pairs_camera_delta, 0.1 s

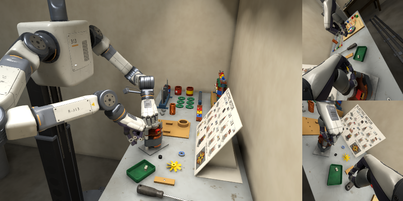R -63 163 809, -1 92 39, 96 -10 27, 0, tips 13 38 123, 19 48 125, 7 44 68, -10 41 61, -21 40 55. L -19 134 993, 7 91 40, -5 -39 92, 0, tips 17 -36 106, 19 -57 107, 7 -44 71, -10 -40 63, -21 -40 57. Base. Camera 644, -1 -92 -39

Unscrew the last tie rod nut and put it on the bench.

R: position x=+0 y=+0 z=+0 thumb thumb_x=+2 thumb_y=+4 thumb_z=-1 index index_x=+0 index_y=+3 index_z=+0 middle middle_x=+0 middle_y=+0 middle_z=+0 ring ring_x=+0 ring_y=+0 ring_z=+0 little little_x=+0 little_y=+0 little_z=+0 | L: position x=+1 y=+0 z=+2 rotation rx=-0.1 ry=-25.6 rz=-11.4 thumb thumb_x=+0 thumb_y=-2 thumb_z=-1 index index_x=+1 index_y=+2 index_z=-1 middle middle_x=+0 middle_y=+0 middle_z=-2 ring ring_x=+0 ring_y=+0 ring_z=-2 little little_x=+0 little_y=+0 little_z=-2 | base forward=+0 left=+0 turn_left=+0.0
